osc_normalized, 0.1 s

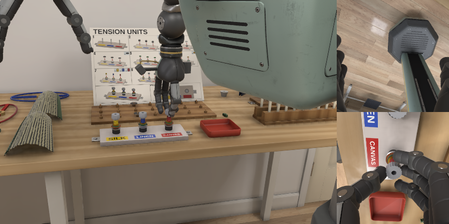R 466 -103 77, -1 0 -100, 96 -27 -1, 16, tips 0 -16 145, 23 9 145, 0 17 147, -23 8 144. L 360 245 282, 0 0 -100, 0 -100 0, 126, tips 0 76 145, 23 -74 147, 0 -74 147, -23 -74 147. Base. Camera -178 380 356, 76 -56 -34, -59 -81 2

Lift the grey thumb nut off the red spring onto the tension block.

[0.001, -0.001, 0.030, 0.000, 0.000, 0.000, 0.99, 0.000, 0.000, 0.000, 0.000, 0.000, 0.000, 0.000, 0.000, 0.000, 0.000, 0.000, 0.000, 0.000, 0.000, 0.000, 0.000, 0.000, 0.000, -1.00, 0.000, 0.000, 0.000, 0.000, 0.000, 0.000, 0.000, 0.000, 0.000, 0.000, 0.000, 0.000, 0.000, 0.000, 0.000]
